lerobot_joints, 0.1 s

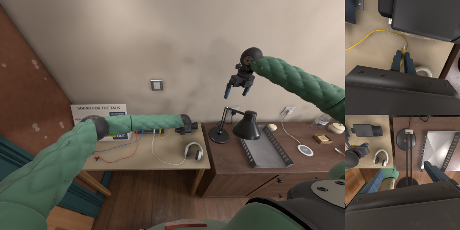R joints 41 74 -33 115 -98 103 -146, 641 -522 447, 0 0 -100, 0 -100 0, 110. L joints 67 3 -104 79 55 -67 73, 722 -244 69, 23 -6 -97, -25 -97 0, 11. Torso joints 913. Base. Camera 144 -29 875, 69 -17 -70, -24 -97 0
{"right_j1.pos": 41.3, "right_j2.pos": 73.9, "right_j3.pos": -33.5, "right_j4.pos": 115.2, "right_j5.pos": -97.7, "right_j6.pos": 102.9, "right_j7.pos": -146.0, "right_grip.pos": 100, "left_j1.pos": 67.2, "left_j2.pos": 3.2, "left_j3.pos": -103.8, "left_j4.pos": 79.4, "left_j5.pos": 54.9, "left_j6.pos": -66.9, "left_j7.pos": 73.0, "left_grip.pos": 10, "t1.pos": 912.5, "forward.pos": 0.0, "left.pos": 0.0, "turn_left.pos": 0.0}

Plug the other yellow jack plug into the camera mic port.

{"right_j1.pos": 41.3, "right_j2.pos": 73.9, "right_j3.pos": -33.5, "right_j4.pos": 115.2, "right_j5.pos": -97.7, "right_j6.pos": 102.9, "right_j7.pos": -145.9, "right_grip.pos": 100, "left_j1.pos": 66.8, "left_j2.pos": 2.4, "left_j3.pos": -103.4, "left_j4.pos": 76.9, "left_j5.pos": 54.7, "left_j6.pos": -66.5, "left_j7.pos": 73.4, "left_grip.pos": 0, "t1.pos": 912.5, "forward.pos": 0.0, "left.pos": 0.0, "turn_left.pos": 0.0}
